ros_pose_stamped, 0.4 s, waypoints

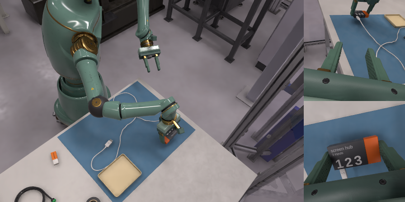R 505 -613 49, 13 -12 -98, -75 -66 -2, 84. L 461 -276 143, 18 -91 -37, -98 -20 0, 45. Camera 291 -1111 1061, 12 56 -82, 99 -11 8
right_pose: {position: {x: 0.5053, y: -0.6127, z: 0.0485}, orientation: {x: 0.907, y: -0.413, z: 0.084, w: 0.027}}
right_gripper: {position: 0.0839}
left_pose: {position: {x: 0.4607, y: -0.2758, z: 0.1426}, orientation: {x: 0.640, y: -0.522, z: 0.435, w: 0.357}}
left_gripper: {position: 0.0445}

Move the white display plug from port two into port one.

right_pose: {position: {x: 0.4926, y: -0.6998, z: 0.0405}, orientation: {x: 0.935, y: -0.343, z: 0.089, w: 0.018}}
right_gripper: {position: 0.0742}
left_pose: {position: {x: 0.4606, y: -0.2757, z: 0.1428}, orientation: {x: 0.639, y: -0.523, z: 0.436, w: 0.358}}
